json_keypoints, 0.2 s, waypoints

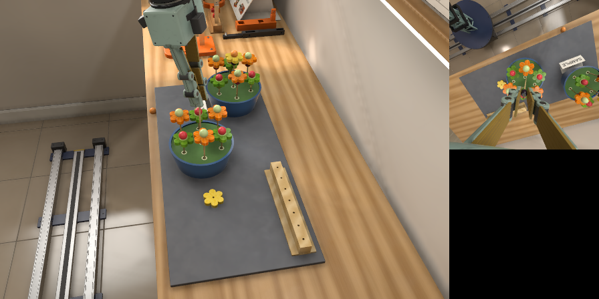R 606 435 1040, 18 -11 -98, 50 87 0, 17. Camera 534 -356 1648, 12 69 -71, 99 -17 1
{"arm": {"points": [584.6, 447.5, 1157.5, 596.5, 418.5, 1040.1, 615.1, 450.8, 1040.0]}}

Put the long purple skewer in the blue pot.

{"arm": {"points": [584.6, 445.8, 1156.3, 597.4, 418.3, 1038.9, 614.3, 447.5, 1038.8]}}
